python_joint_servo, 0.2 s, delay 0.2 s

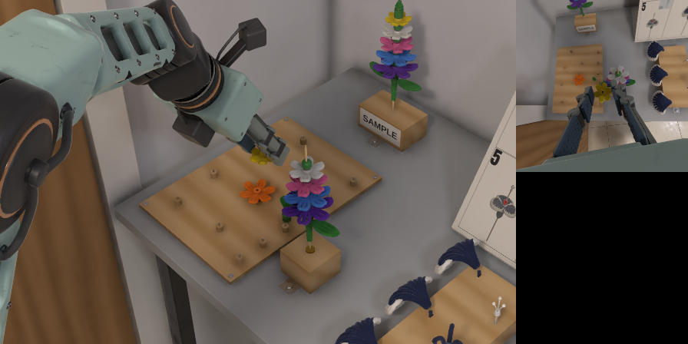R joints 70 17 79 117 134 -34 46, 561 -31 240, 54 -9 -84, -16 -99 1, 34. Torso joints 307. Base. Camera -152 -437 919, 65 38 -66, 46 -89 -6
arm.servo_j([1.217, 0.300, 1.373, 2.041, 2.332, -0.594, 0.804])
arm.gripper.move(0.034)
torso.move(0.307)
base.move(0.000, 0.000, 0.000)

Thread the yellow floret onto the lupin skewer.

arm.servo_j([1.255, 0.255, 1.369, 1.987, 2.387, -0.669, 0.845])
